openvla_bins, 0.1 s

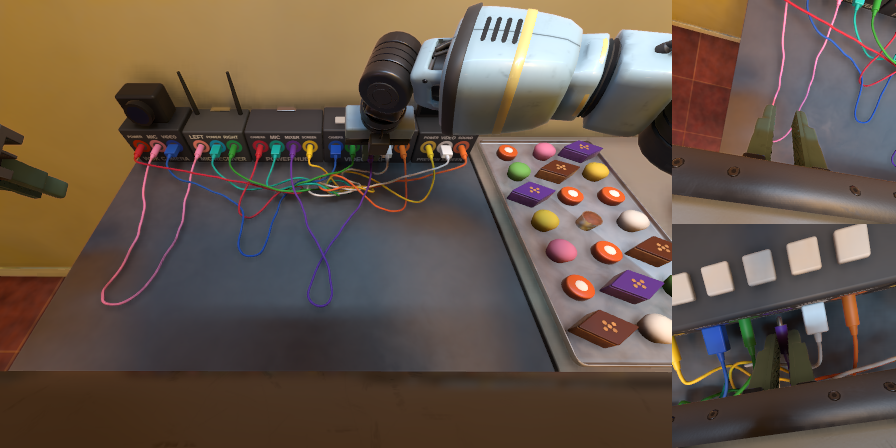R 71 -143 553, 0 25 97, 100 1 0, 11. L -355 -44 327, 0 24 97, 100 -1 0, 19. Base. Head 0 55. Camera 430, 0 -57 -82

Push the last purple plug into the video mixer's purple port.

128 126 129 128 128 128 0 128 128 128 128 128 128 45 128 128 128 128 128
